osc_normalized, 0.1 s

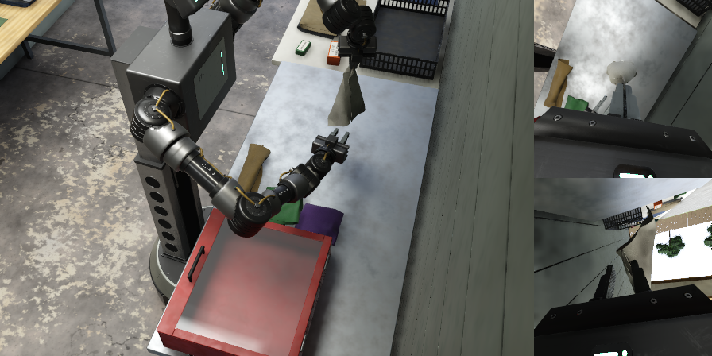R 529 122 202, 11 98 -17, -99 12 1, 28. L 523 220 420, -10 30 -95, 95 32 0, 2. Base. Camera 798 -1168 1545, -25 59 -77, 93 36 -3

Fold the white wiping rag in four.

[0.014, 0.027, 0.005, 0.000, 0.001, 0.033, 0.49, 0.000, 0.000, 0.003, 0.000, 0.000, -0.049, 0.99, 0.000, 0.000, 0.000]
